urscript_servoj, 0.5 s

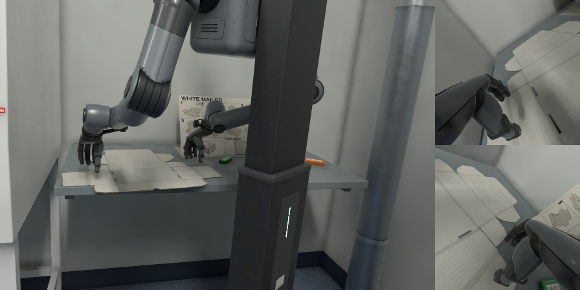R joints -20 27 -40 103 -25 -51 66, 366 -181 846, -6 2 -100, 98 -19 -6, 63, tips 17 7 123, 27 86 125, 6 87 124, -16 87 121. L joints -8 24 -27 94 13 -36 9, 479 201 851, 5 -4 -100, -95 32 -6, 62, tips 17 -8 124, 27 -86 125, 6 -86 125, -16 -86 121. Torso joints 872. Base. Camera -588 849 1224, 62 -76 -22, -76 -64 8
servoj([-0.3513, 0.4791, -0.7024, 1.7925, -0.4289, -0.8924, 1.1583]) # right
rq_move(87) # right
set_thumb([0.017, 0.007, 0.123]) # right
set_index([0.027, 0.086, 0.125]) # right
set_middle([0.006, 0.087, 0.124]) # right
set_ring([-0.016, 0.087, 0.121]) # right
servoj([-0.1428, 0.4191, -0.4692, 1.6372, 0.2349, -0.6247, 0.1611]) # left
rq_move(91) # left
set_thumb([0.017, -0.008, 0.124]) # left
set_index([0.027, -0.086, 0.125]) # left
set_middle([0.006, -0.086, 0.125]) # left
set_ring([-0.016, -0.086, 0.121]) # left
set_torso([0.872])
set_base([0.000, 0.000, 0.0000])

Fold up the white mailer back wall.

servoj([-0.1960, 0.6395, -0.8055, 1.7855, -0.1769, -0.7388, 0.8851]) # right
set_middle([0.006, 0.087, 0.125]) # right
set_ring([-0.016, 0.086, 0.121]) # right
servoj([-0.3225, 0.7744, -0.6483, 1.8221, 0.5248, -0.1685, -0.0635]) # left
set_thumb([0.017, -0.007, 0.124]) # left
set_base([0.000, 0.000, -0.0001])
